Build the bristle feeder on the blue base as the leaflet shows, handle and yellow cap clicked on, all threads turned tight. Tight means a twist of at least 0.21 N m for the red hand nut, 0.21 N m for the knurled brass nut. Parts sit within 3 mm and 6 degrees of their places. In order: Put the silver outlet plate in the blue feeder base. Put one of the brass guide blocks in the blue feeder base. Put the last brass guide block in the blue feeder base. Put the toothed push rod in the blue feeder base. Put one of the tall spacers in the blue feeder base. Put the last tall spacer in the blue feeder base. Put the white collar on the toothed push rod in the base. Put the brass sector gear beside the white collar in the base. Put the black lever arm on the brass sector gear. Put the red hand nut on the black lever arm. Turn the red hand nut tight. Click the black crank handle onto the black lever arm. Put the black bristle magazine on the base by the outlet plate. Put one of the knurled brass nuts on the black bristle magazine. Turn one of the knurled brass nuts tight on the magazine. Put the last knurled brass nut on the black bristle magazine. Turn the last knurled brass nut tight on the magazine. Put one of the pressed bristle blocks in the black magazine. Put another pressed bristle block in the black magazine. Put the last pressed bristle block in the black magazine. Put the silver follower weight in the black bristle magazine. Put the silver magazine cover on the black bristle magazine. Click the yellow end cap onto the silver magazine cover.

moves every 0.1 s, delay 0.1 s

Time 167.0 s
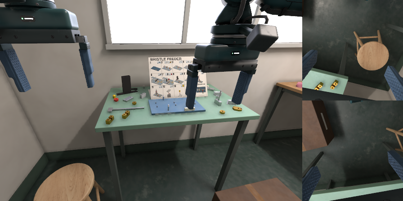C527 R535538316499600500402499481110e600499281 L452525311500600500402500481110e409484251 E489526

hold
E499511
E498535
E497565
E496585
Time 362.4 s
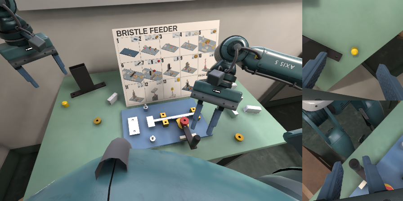C550 R533584292471576441410501545032e616552291 L415574336500600499429499430081e382529270 E488550

R508495522508517495500 L513503548501513500500
R508496522508517494500 L512504545501512500500
R508495521508517493500 L509505534501509501500
R508494521507516493500 L506506522501506501500
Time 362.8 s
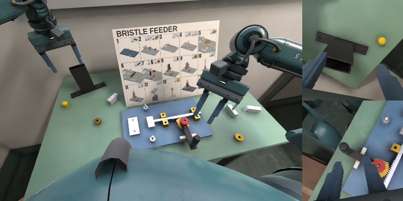C550 R536583301465584458424500565032e620547286 L421576355500600499417499444081e398529285 E488550

R508494521506517493500 L502505511
R508495522506517493500 L500502504501501500500
R509495522506517492500
R510494521505517491500
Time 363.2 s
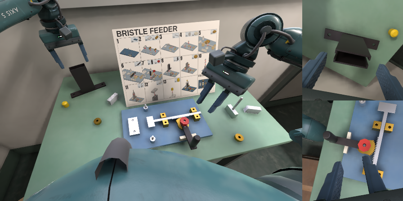C550 R539580310466591475442501582032e621545284 L422578361499600499414499448081e404530289 E488550

R510494521505517491500
R510495521504517491500
R509494520504517491500
R510494520503517491500
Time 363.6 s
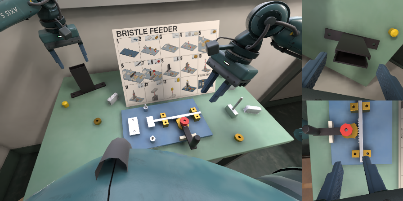C550 R543578318473596489464501593032e620544286 L422577361499600500414499448081e404529289 E488550

R510494520503517491500e495495509
R510494520502517491500
R511494519501517490500
R511494519500516490500
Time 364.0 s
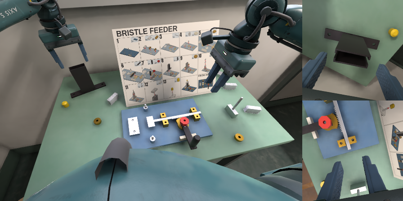C550 R547575327484599497488501599032e618542290 L422577361499600500414499448081e404529289 E488550

R510494518500516491500
R509494515500514492500
R506497509500509495500
hold
